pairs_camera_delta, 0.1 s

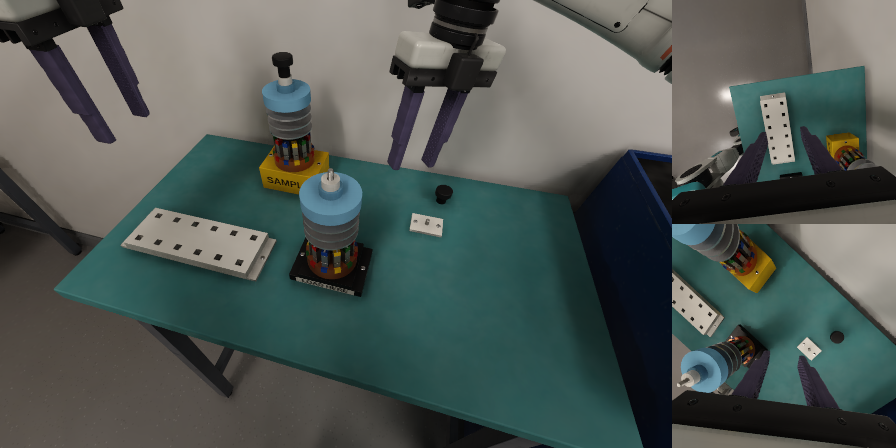R 119 -102 488, -14 72 69, 94 -12 32, 51. L -302 -147 441, 0 66 75, 27 -72 64, 60. Base. Head 5 49. Camera 462, 0 -66 -75

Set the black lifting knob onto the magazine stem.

R: position x=+40 y=+0 z=+43 rotation rx=+4.7 ry=-15.2 rz=-19.9 grip=+4 | L: position x=+0 y=+0 z=+0 rotation rx=-0.1 ry=+0.0 rz=+0.0 | base forward=+0 left=+0 turn_left=+0.0
